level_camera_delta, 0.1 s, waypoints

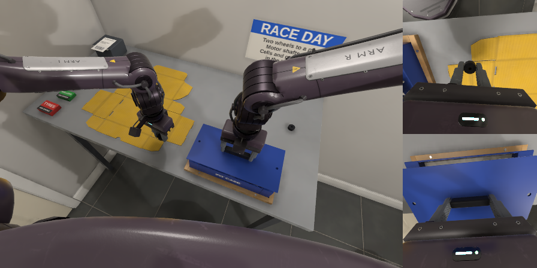R 112 516 264, 0 100 0, 93 0 -38, 80. L -148 575 361, 0 100 0, -85 0 52, 25. Base. Head 7 57. Camera 639, 0 84 54, 100 0 0

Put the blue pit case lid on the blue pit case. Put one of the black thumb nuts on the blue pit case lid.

R501508502500500500490 L500499499500501500476 B500500500 E498499
